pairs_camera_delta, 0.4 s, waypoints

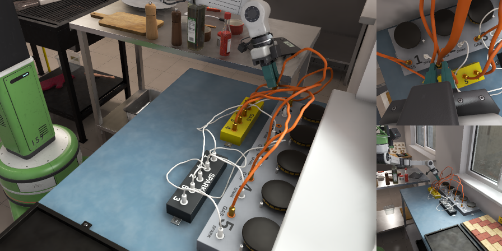R 273 -138 1085, 31 92 25, -61 39 -68, 13. Base. Camera 721, 1 -79 -61

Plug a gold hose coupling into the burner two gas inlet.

position x=+19 y=+83 z=+6 rotation rx=-1.9 ry=+11.2 rz=-4.3 grip=-13 | base forward=+0 left=+0 turn_left=+0.0
